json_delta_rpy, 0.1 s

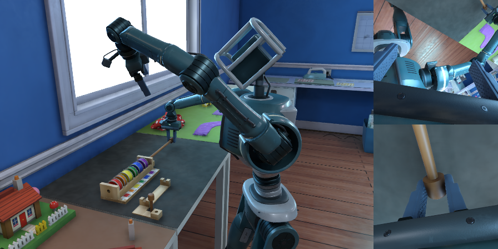R 339 -654 46, 0 -1 -100, 90 -43 1, 27. L 431 -12 511, -31 -47 -83, 9 -88 46, 110. Base. Camera 356 1055 694, -6 -95 -31, -100 7 -1

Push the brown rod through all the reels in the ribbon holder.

{"right": {"position": {"x": 6.2, "y": 12.6, "z": 0.0}, "grip": 0.00}}
